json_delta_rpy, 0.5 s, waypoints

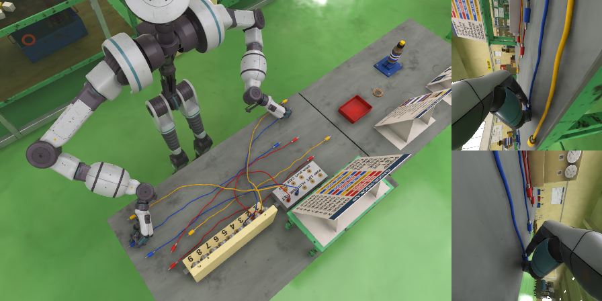R 460 -580 15, 2 -80 -59, 100 -3 8, 0, tips 20 45 151, 24 75 154, 8 54 88. L 356 497 15, 5 80 -60, -100 0 -8, 0, tips 20 -45 151, 24 -75 154, 9 -54 89. Base. Camera 1021 -468 1580, -38 30 -88, 62 78 0

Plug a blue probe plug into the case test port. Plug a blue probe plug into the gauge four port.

{"right": {"position": {"x": -3.8, "y": 17.5, "z": 67.6}, "rotation": {"roll": 3.1, "pitch": -3.4, "yaw": -1.3}, "thumb": {"thumb_x": 3.0, "thumb_y": 12.7, "thumb_z": -3.7}, "index": {"index_x": 2.8, "index_y": -16.3, "index_z": -4.8}, "middle": {"middle_x": 0.0, "middle_y": 0.1, "middle_z": -7.7}}, "left": {"position": {"x": -3.0, "y": -11.8, "z": 43.0}, "rotation": {"roll": -3.4, "pitch": -1.3, "yaw": 0.4}, "thumb": {"thumb_x": 2.2, "thumb_y": -7.9, "thumb_z": -1.9}, "index": {"index_x": 1.3, "index_y": 11.3, "index_z": -3.2}, "middle": {"middle_x": 0.0, "middle_y": -0.1, "middle_z": -7.5}}, "base": {"forward": 0.1, "left": 0.0, "turn_left": 0.0}}
